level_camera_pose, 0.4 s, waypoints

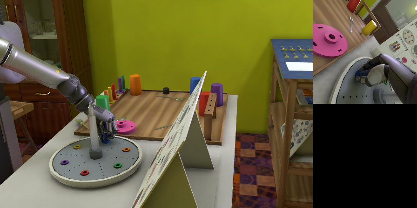R -179 494 994, 2 100 -1, 99 -2 -17, 11, tips 11 23 105, 17 45 104, 4 47 104, -8 34 55. Base. Camera 1336, -2 37 93, 100 4 0
R455623499502600499599498483011t500500500i500500500m500500500r500500500 B500500500

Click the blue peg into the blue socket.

R454623498500600499599500483000t503513496i500502501m499503502
